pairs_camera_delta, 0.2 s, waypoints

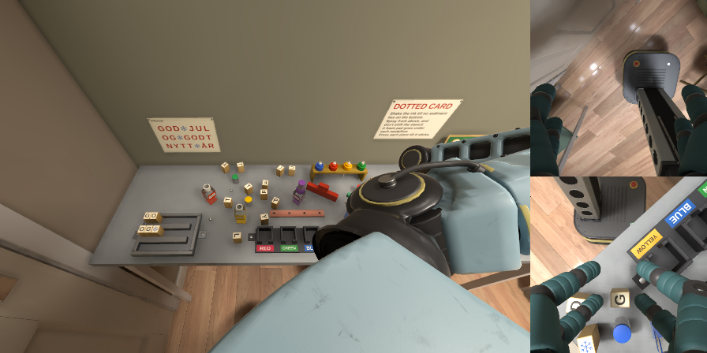R 280 152 550, -29 83 48, -75 -51 42, 32, tips 19 -24 131, 19 24 131, -19 24 131, -19 -24 131. L -346 268 165, 0 64 77, 70 -55 46, 112, tips 19 66 131, 19 -66 131, -19 -66 131, -19 66 131. Base. Head -46 50. Camera 596, 0 -64 -77

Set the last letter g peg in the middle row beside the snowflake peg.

R: position x=+0 y=+1 z=+0 rotation rx=+0.1 ry=+0.2 rz=-0.2 grip=-1 index index_x=+0 index_y=+0 index_z=+0 middle middle_x=+0 middle_y=+0 middle_z=+0 ring ring_x=+0 ring_y=+0 ring_z=+0 | L: position x=+0 y=+0 z=+0 rotation rx=+0.1 ry=+0.0 rz=+0.0
